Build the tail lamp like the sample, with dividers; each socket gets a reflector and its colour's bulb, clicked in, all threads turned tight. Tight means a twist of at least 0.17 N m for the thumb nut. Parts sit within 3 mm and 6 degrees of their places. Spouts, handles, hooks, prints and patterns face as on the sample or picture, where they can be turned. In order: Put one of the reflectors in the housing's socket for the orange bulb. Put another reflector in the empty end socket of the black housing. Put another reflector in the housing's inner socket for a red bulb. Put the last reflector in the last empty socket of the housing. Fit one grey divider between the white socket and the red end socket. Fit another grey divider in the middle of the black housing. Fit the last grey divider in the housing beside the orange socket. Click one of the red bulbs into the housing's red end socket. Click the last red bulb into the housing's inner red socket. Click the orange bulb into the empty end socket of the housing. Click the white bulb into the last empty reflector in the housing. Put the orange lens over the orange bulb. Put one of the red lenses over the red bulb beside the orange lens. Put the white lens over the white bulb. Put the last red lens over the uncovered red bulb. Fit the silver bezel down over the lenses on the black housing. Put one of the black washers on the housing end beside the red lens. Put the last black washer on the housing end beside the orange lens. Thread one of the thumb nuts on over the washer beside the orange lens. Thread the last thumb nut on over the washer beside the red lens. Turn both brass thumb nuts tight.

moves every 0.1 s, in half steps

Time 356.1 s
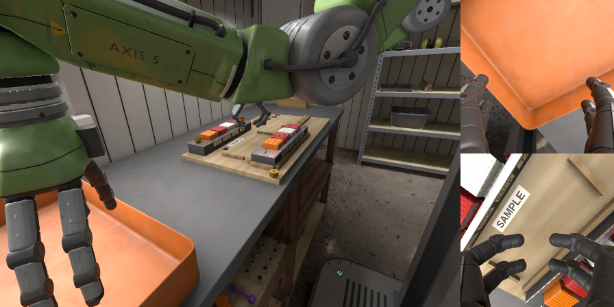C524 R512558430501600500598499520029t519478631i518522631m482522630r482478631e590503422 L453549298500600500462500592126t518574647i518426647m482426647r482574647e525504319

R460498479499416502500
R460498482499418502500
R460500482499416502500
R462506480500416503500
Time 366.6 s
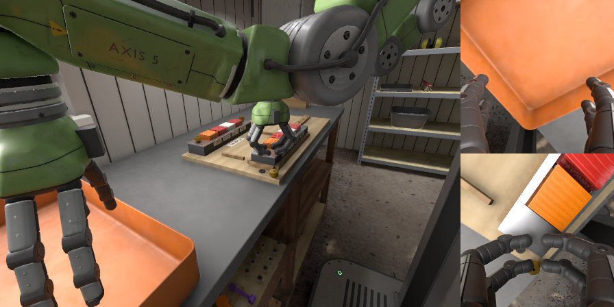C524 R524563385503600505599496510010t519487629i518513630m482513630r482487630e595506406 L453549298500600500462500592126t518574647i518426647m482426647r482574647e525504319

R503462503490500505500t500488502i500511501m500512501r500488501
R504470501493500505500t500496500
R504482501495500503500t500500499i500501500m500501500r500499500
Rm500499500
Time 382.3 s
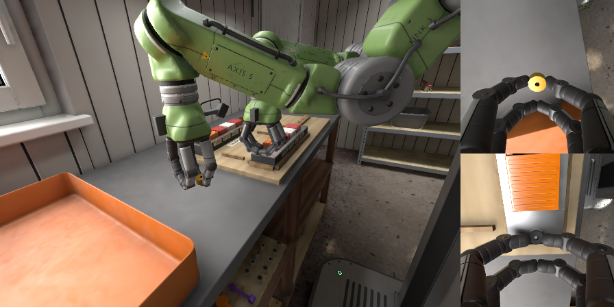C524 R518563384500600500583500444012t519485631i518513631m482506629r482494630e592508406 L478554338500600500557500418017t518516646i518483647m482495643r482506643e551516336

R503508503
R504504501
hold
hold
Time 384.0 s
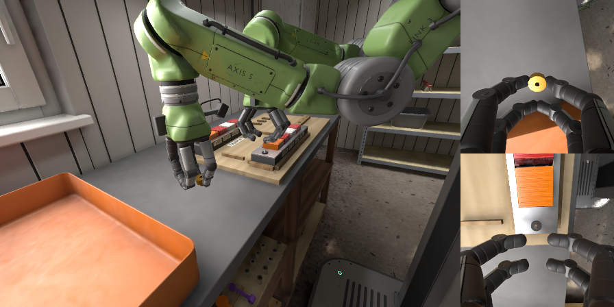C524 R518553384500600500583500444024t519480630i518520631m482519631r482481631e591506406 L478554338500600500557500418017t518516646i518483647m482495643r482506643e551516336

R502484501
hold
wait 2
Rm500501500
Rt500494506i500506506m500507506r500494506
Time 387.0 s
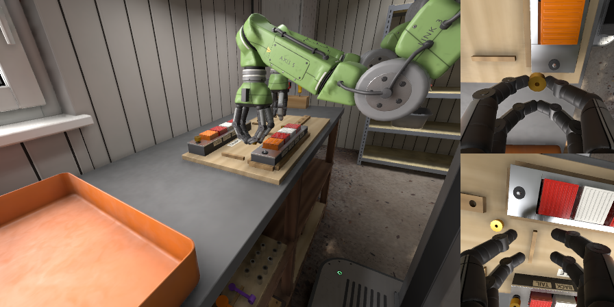C524 R543553452500600499457499410043t519468647i518526647m482526647r482474647e611513426 L512553386493599490582500443017t518516646i518483647m482495642r482506643e570518343

R535510588503556500500t500503499i500492498m500492498r500507498 L529514469
R529522580501550498500t500509497i500484495m500484495r500515495 L510520488
R519538558501532498500t500503499i500497499m500497499r500502499 L501514498
R511548533i500504501m500505501r500495501
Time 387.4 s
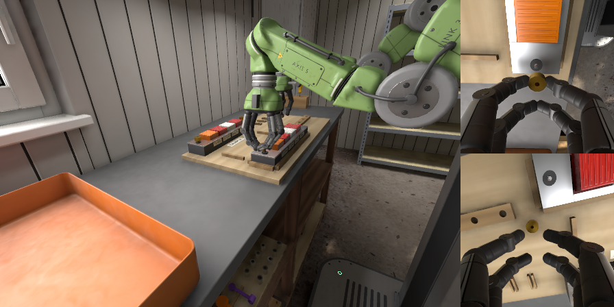C524 R549558469500600499428500431021t519478645i518515644m482514644r482485644e612515430 L516556382493599490583500444017t518516646i518483647m482495642r482506643e574520339

R508542512502502501500
R504526501 L503498497
R503512497t500500501r500498501
hold
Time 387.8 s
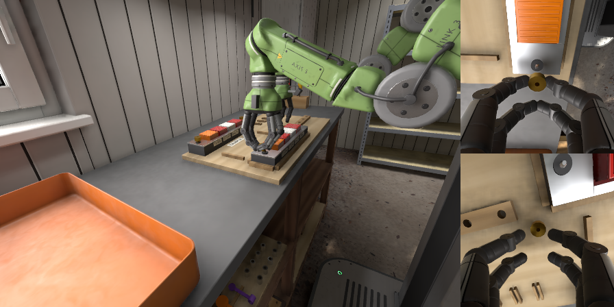C524 R549564471500600499427500431029t519477646i518522646m482523646r482477646e613517430 L516556382493599490583500444017t518516646i518483647m482495642r482506643e574520339

hold
hold
hold
hold
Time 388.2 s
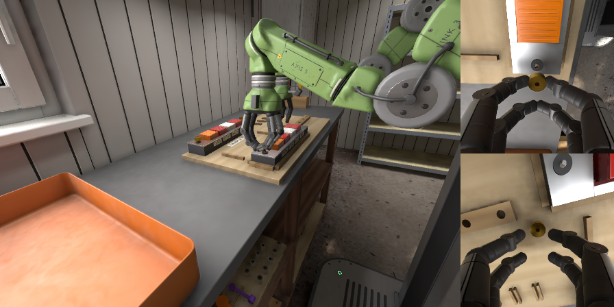C524 R549564471500600500427500431030t519477647i518523646m482523646r482476647e613517430 L516556382494599490583500444017t518516646i518483647m482495642r482506643e574520339

hold
R503498497
hold
hold
hold
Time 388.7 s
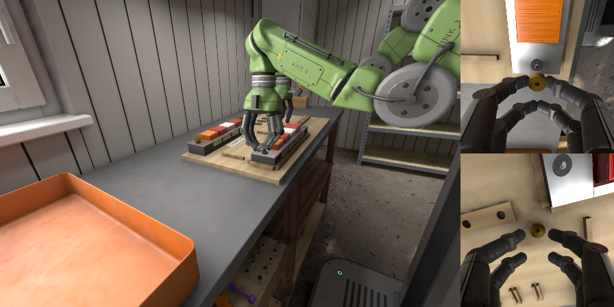C524 R549564470500600500427500431030t519477647i518523646m482523646r482476647e613517430 L516556382493599490583500444017t518516646i518483647m482495642r482506643e574520339

Re496514502 L503500505
L506500511
L511502512
L511504512
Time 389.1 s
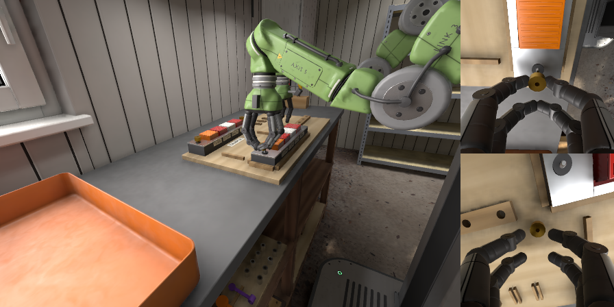C524 R549564471500600500427500431030t519477647i518523646m482523646r482476647e613519430 L517557384493599490583500444017t518516646i518483647m482495642r482506643e573521339

L506508508
L503508503
L501506498
hold
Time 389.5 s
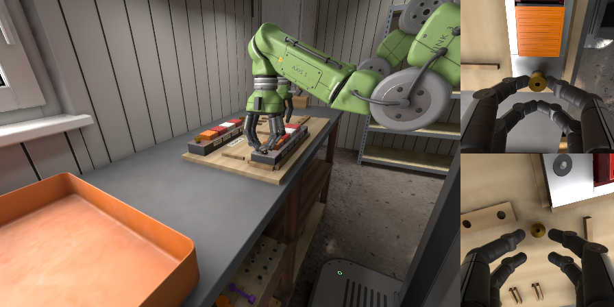C524 R549564471500600500427500431030t519477647i518523646m482523646r482476647e613519430 L518558385493599490583500444017t518517647i518483646m482495642r482506643e573522340

hold
R498506499
R498512499
R498516499
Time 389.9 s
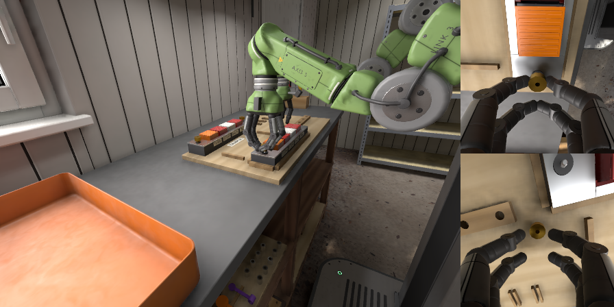C524 R549565470500600500427500431030t519477647i518523646m482523646r482476647e613519430 L518558385494599490583500444017t518517647i518483646m482495642r482506643e573522340

R500518497500498500500
R501518498
R500512500
R501506498
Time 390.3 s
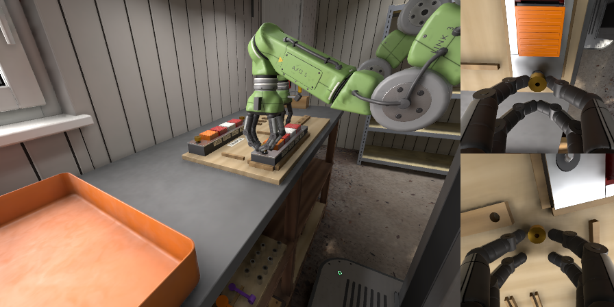C524 R549570470500600500428500431030t519477647i518523646m482523646r482476647e613519430 L518558385494599490583500444017t518517647i518483646m482495642r482506643e573522340

R501502498
hold
hold
Rt500506500i500495501m500495501r500506500
Ri500491501m500490501r500510500
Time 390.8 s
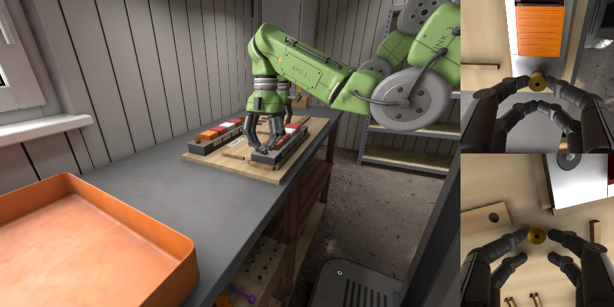C524 R549570470500600500428500431025t519480647i518521647m482521647r482479647e613520430 L518558385494599490583500444017t518517647i518483646m482495642r482506643e573522340

Rt500506500i500495500m500495500r500505500
Rm500494500r500506500
Rt500506498i500492497m500494498r500506498
Rt500513495i500480492m500483493r500517493
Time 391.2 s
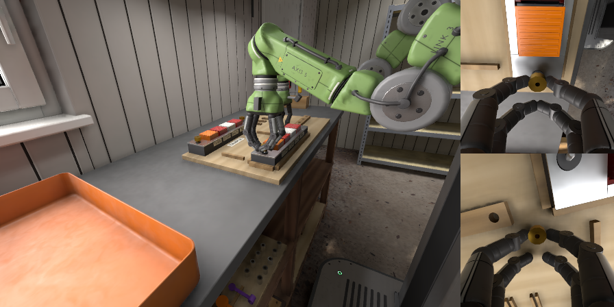C524 R549570470500600500428500431020t519483647i518518647m482513646r482487646e613520430 L518558385494599490583500444017t518517647i518483646m482495642r482506643e573522340

Rt500520491i500470486m500475487r500525487
Rt500521490i500469484m500478487r500522488
Rt500522490i500469485m500482490
Rm500483491r500517491
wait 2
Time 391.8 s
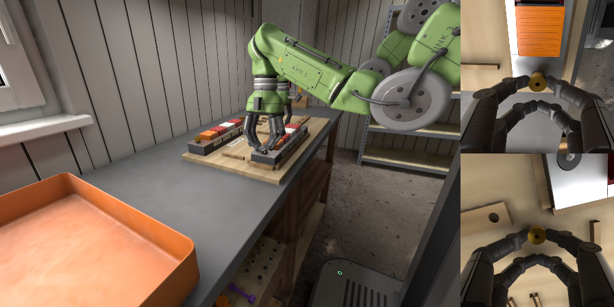C524 R549570470500600500428500431017t519484647i518517647m482505643r482495642e613520430 L518558385494599490583500444017t518517647i518483646m482495642r482506643e573522340

R501488498
R501472498
R505452494t500521491i500470486r500516492
R509438487500502500500
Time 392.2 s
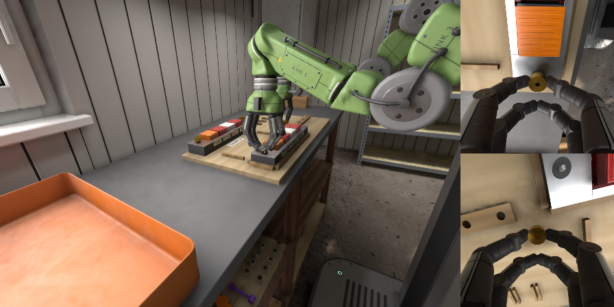C524 R549564470500600500428500431017t519484647i518517647m482505643r482495642e613519430 L518558385494599490583500444017t518517647i518483646m482495642r482506643e573522340

R514444478500512500500
R518458473500522500500t500520491i500471486m500484492r500515492
R520474470500528500500t500519492i500472487m500485493
R519484469500534500500m500486493r500514493e521490484 Le500502500
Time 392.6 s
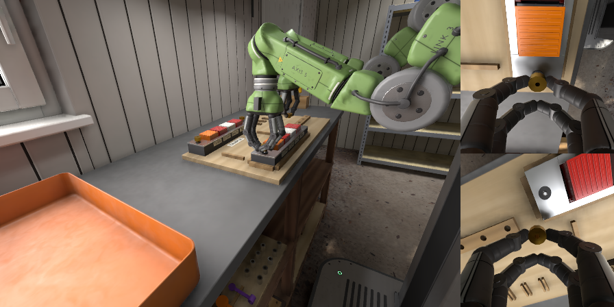C524 R554554464499600500417500444017t519484647i518517647m482505643r482495643e616518427 L518558385494599490583500444017t518517647i518483646m482495642r482506643e573522340

R520490470498538499500t500518492i500473488
R520496470498536499500m500487493r500513493
R518502473500532500500i500474489r500512494
R515506476500528500500t499517493
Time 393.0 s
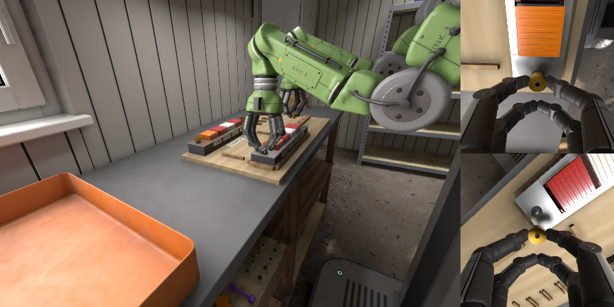C524 R557554458499600500405500468018t519484647i518517647m482505643r482494643e621517424 L518558385494599490583500444017t518517647i518483646m482495642r482506643e573522340

R510514485498516499500m500488494
R505518491i500475489
R501512496500500500500
R501504498
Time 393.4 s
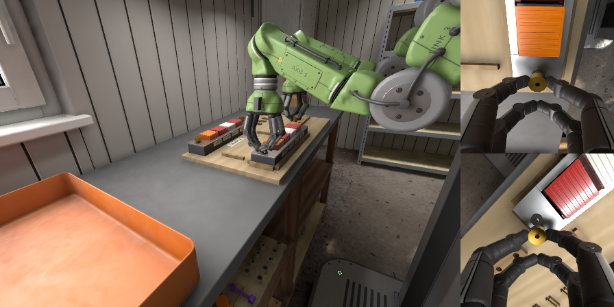C524 R558557456500600500404500472018t518484647i518517647m482505643r482494643e623519423 L518558385494599490583500444017t518517647i518483646m482495642r482506643e573522340

Rm500489494r500511494
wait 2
R504500493
R506502487
R507502482
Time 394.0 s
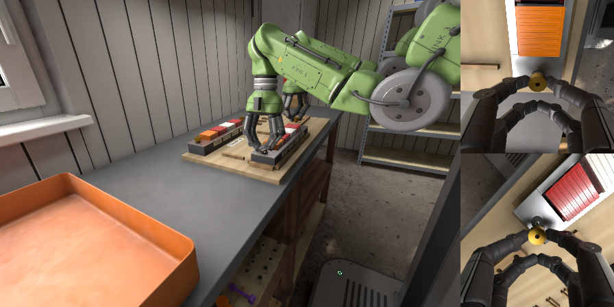C524 R559557455500600500404500472018t518484647i518517647m482505643r482494643e624519422 L518558385494599490583500444017t518517647i518483646m482495642r482506643e573522340

R506504484
R503506490
R501508496
R500506497
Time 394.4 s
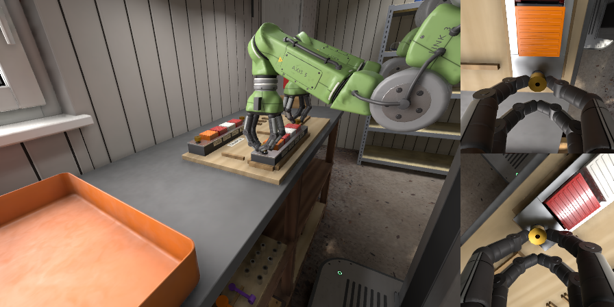C524 R560558453500600500404500472018t518484647i518518647m482505643r482494643e625520421 L518558385494599490583500444017t518517647i518483646m482495642r482506643e573522340

hold
hold
R503502500500516500500 L498502499499514502500t500481491i500528486m500515492r500485492
R506502500500534500500 L497502500499534502500t500482492i500526488m500513493r500486493
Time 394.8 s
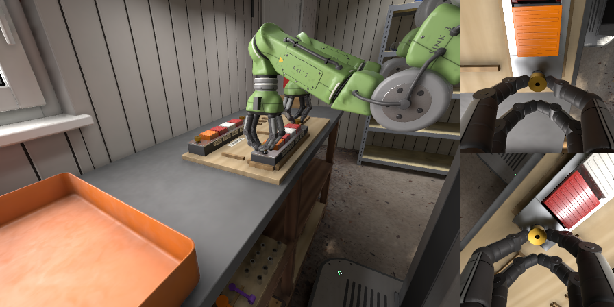C524 R560559453500600500402500480017t518484647i518517647m482505643r482494643e625520421 L518558385492599491579500438017t519517646i518483646m482495642r482506643e573522340

R510502501500556500500 L496502505500564500500m500512494r500487494
R514502499500574500500t501516493i499475489 L493502508500590500500t500483493i500525489r500488494
R514502496501584498500i499475489 L494502510500600500500i500524489m500511494
R512502495501586498500i499475489 L497502513500602500500
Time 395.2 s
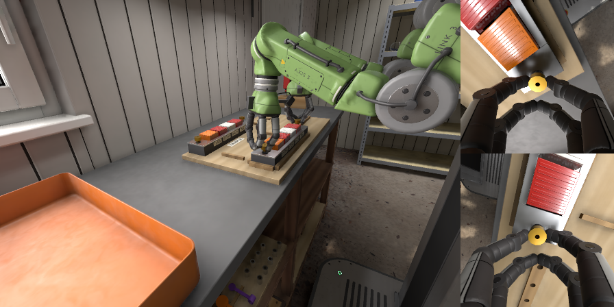C524 R562559453500600500403500526018t518484647i518517647m482505643r482494643e627521420 L516558387489599496534500406017t519517647i518483646m482495643r482506643e574522338

R514502493500584500500i498475489 L500502513500604500500m500511495
R512502492500578500500i498476489 L502502513500604500500
R507502495500550500500i498475490r500511495 L505502512502604501500t500484494i500523490r500489495
Ri498475490 L506502511502596501500
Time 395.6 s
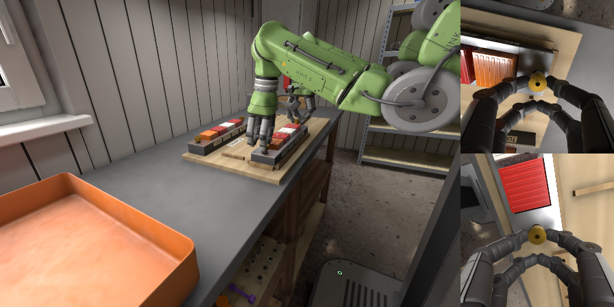C524 R564559452500600500430500571018t519484647i518517647m482505643r482494643e629522419 L516558391490599506451501413017t519517647i518483646m482495643r482506643e576521337

R501502498500504500500i498476490 L505502507500560500500
Ri498476489 L503502503500522500500
Ri498475489 L500502500
Ri498475489
R500500500i498476489 L500500500
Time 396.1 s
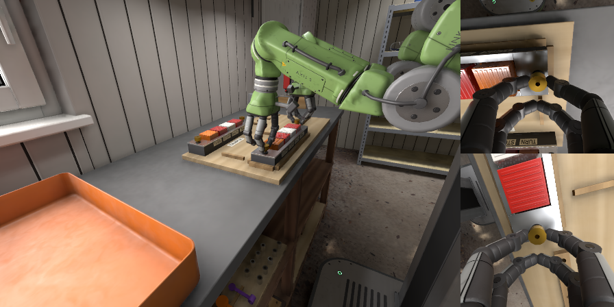C524 R564559452500600500430500572018t519484647i518517647m482505643r482494643e629522419 L517558391491599508436500423017t519517647i518483646m482495643r482506643e576521337

Ri498476489
Ri498476489
Ri498476489
Rt500514495i499479492m500490496r500510496 Lt500486494i500519492m500509495r500491495
R500502500500498500500t500506498i499491497m500496498r500504498 L500502500500498500500t500494498i500508497m500504498r500496498
R500502500500492500500t500499500i500501500m500501500r500499500 L500502500500492500500t500501500i500499500m500499500r500501500
